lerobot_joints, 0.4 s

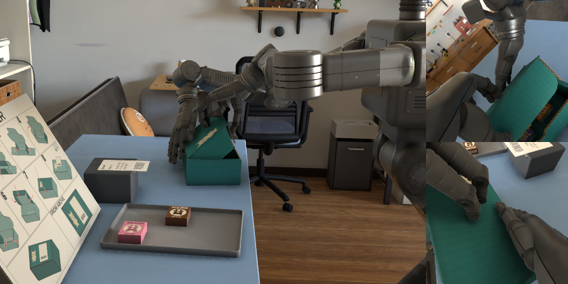R joints 60 12 -39 58 70 -96 -8, 518 -89 919, -57 8 -82, 58 75 -33, 29, tips 57 103 74, 26 142 99, 5 153 102, -17 145 97, -40 123 85. L joints 87 25 -91 113 41 -77 80, 475 -28 997, 13 -4 -99, -96 23 -13, 56, tips 15 -10 125, 24 -81 126, 6 -82 125, -10 -40 66, -21 -39 60. Torso joints 324. Base. Camera 456 1342 1341, 2 -96 -27, -100 -3 3
{"right_j1.pos": 60.1, "right_j2.pos": 12.4, "right_j3.pos": -39.1, "right_j4.pos": 57.8, "right_j5.pos": 70.2, "right_j6.pos": -95.6, "right_j7.pos": -7.8, "right_grip.pos": 31, "right_thumb_x.pos": 56.8, "right_thumb_y.pos": 103.3, "right_thumb_z.pos": 74.5, "right_index_x.pos": 25.9, "right_index_y.pos": 141.7, "right_index_z.pos": 99.3, "right_middle_x.pos": 4.5, "right_middle_y.pos": 153.5, "right_middle_z.pos": 102.0, "right_ring_x.pos": -17.3, "right_ring_y.pos": 144.9, "right_ring_z.pos": 97.4, "right_little_x.pos": -40.2, "right_little_y.pos": 122.6, "right_little_z.pos": 85.4, "left_j1.pos": 86.9, "left_j2.pos": 25.5, "left_j3.pos": -91.0, "left_j4.pos": 113.2, "left_j5.pos": 41.3, "left_j6.pos": -77.0, "left_j7.pos": 80.5, "left_grip.pos": 59, "left_thumb_x.pos": 14.6, "left_thumb_y.pos": -9.9, "left_thumb_z.pos": 124.6, "left_index_x.pos": 23.9, "left_index_y.pos": -81.0, "left_index_z.pos": 126.1, "left_middle_x.pos": 6.3, "left_middle_y.pos": -81.8, "left_middle_z.pos": 124.9, "left_ring_x.pos": -9.6, "left_ring_y.pos": -40.2, "left_ring_z.pos": 66.2, "left_little_x.pos": -21.4, "left_little_y.pos": -39.1, "left_little_z.pos": 59.8, "t1.pos": 323.8, "forward.pos": 0.0, "left.pos": 0.0, "turn_left.pos": 0.0}

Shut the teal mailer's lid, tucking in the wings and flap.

{"right_j1.pos": 60.2, "right_j2.pos": 12.4, "right_j3.pos": -39.2, "right_j4.pos": 57.8, "right_j5.pos": 70.2, "right_j6.pos": -95.6, "right_j7.pos": -7.9, "right_grip.pos": 31, "right_thumb_x.pos": 55.3, "right_thumb_y.pos": 104.3, "right_thumb_z.pos": 74.6, "right_index_x.pos": 27.9, "right_index_y.pos": 144.8, "right_index_z.pos": 94.3, "right_middle_x.pos": 4.6, "right_middle_y.pos": 153.3, "right_middle_z.pos": 101.9, "right_ring_x.pos": -18.0, "right_ring_y.pos": 144.4, "right_ring_z.pos": 97.3, "right_little_x.pos": -39.7, "right_little_y.pos": 122.9, "right_little_z.pos": 85.2, "left_j1.pos": 86.5, "left_j2.pos": 25.3, "left_j3.pos": -91.2, "left_j4.pos": 112.7, "left_j5.pos": 41.0, "left_j6.pos": -76.9, "left_j7.pos": 80.6, "left_grip.pos": 42, "left_thumb_x.pos": 17.0, "left_thumb_y.pos": -17.9, "left_thumb_z.pos": 124.6, "left_index_x.pos": 24.3, "left_index_y.pos": -79.8, "left_index_z.pos": 125.3, "left_middle_x.pos": 5.8, "left_middle_y.pos": -82.1, "left_middle_z.pos": 124.9, "left_ring_x.pos": -9.7, "left_ring_y.pos": -40.5, "left_ring_z.pos": 65.4, "left_little_x.pos": -20.6, "left_little_y.pos": -39.3, "left_little_z.pos": 59.6, "t1.pos": 323.7, "forward.pos": 0.0, "left.pos": 0.0, "turn_left.pos": 0.0}
